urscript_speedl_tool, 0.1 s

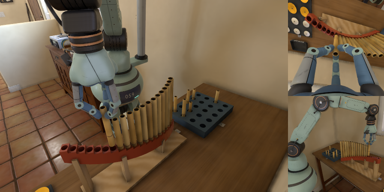R -110 227 308, -1 100 1, 90 0 43, 10, tips 0 -13 146, 11 6 145, -11 6 146. Base. Camera 520, -3 52 85, 100 7 0

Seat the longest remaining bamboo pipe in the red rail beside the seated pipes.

speedl(in_tool([0.002, 0.006, 0.034, 0.00, 0.00, 0.00]), a=5)
rq_move(255)
set_thumb([0.000, 0.000, 0.000])
set_index([0.000, 0.000, 0.000])
set_middle([0.000, 0.000, 0.000])
set_base([0.000, 0.000, 0.00])
